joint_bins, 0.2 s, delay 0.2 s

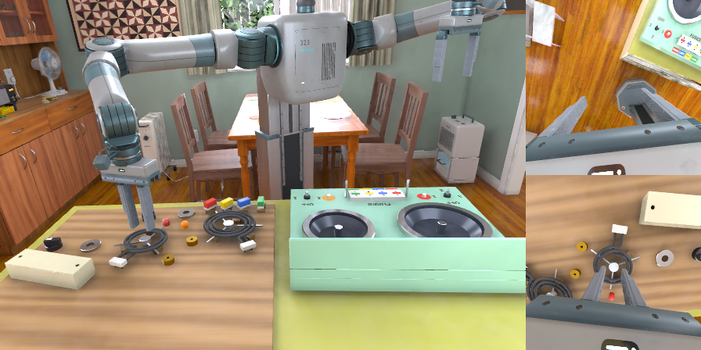R joints 73 97 -91 98 -90 72 47, 371 -699 74, 0 0 -100, -73 -68 0, 37. L joints 109 55 -86 125 -70 99 -107, 459 261 330, 0 0 -100, 0 -100 0, 128. Torso joints 779. Base. Camera 1165 -753 507, -82 40 -40, 46 89 -5

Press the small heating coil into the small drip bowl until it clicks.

128 128 128 128 128 128 128 73 128 128 128 128 128 128 128 255 128 128 128 128
